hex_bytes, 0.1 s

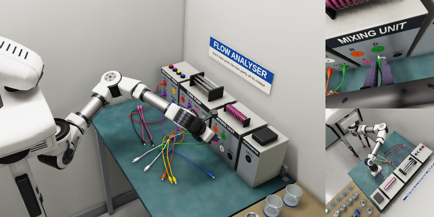R 216 891 1029, 61 71 35, 50 1 -87, 10. Base. Camera 1028, 0 58 81, 100 0 0

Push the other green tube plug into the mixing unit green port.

800800800800800800FF4800800800
